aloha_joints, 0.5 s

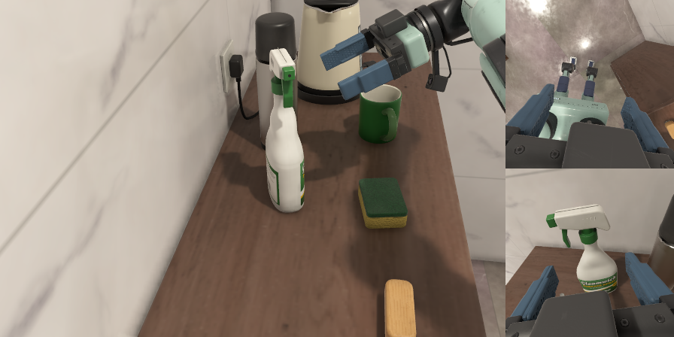R joints 83 20 -52 81 98 105 -110, -55 -704 226, 83 -40 -38, -44 -90 0, 94. L joints -49 22 0 70 -19 98 47, 293 -45 257, 0 0 -100, 0 -100 0, 94. Torso joints 294. Camera 428 -178 564, -42 -70 -58, -83 55 -7
[-0.862, 0.391, 0.003, 1.215, -0.333, 1.710, 0.824, 1.00, 1.445, 0.350, -0.905, 1.415, 1.715, 1.839, -1.921, 1.00, 0.294]

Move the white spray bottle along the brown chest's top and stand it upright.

[-0.862, 0.390, 0.003, 1.219, -0.333, 1.707, 0.825, 1.00, 1.493, 0.345, -0.874, 1.408, 1.699, 1.854, -1.922, 1.00, 0.295]
